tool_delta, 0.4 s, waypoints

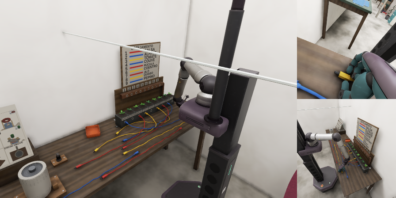R 400 836 1363, 23 95 19, 64 0 -76, 10, tips 17 29 106, 18 65 108, 6 44 74, -10 40 66, -22 40 59. Base. Camera 834, 1 43 90, 100 -3 0

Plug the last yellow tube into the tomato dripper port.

R500500502500500500493t500505500i500495500m500500500r500500500l500499499 B500500500
